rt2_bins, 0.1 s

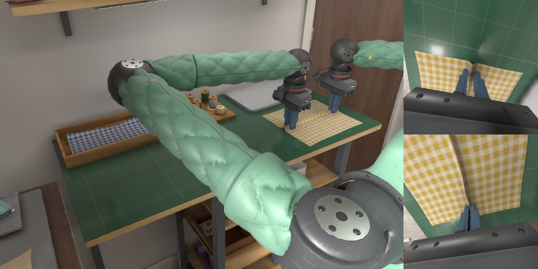R 569 -346 14, 1 0 -100, 100 -2 1, 2. L 569 -149 13, 0 0 -100, 100 -2 0, 15. Base. Camera -142 564 574, 75 -40 -52, -49 -87 -4

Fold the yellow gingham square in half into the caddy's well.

0 128 128 128 128 128 128 255 128 128 128 129 129 128 237 128 128 128
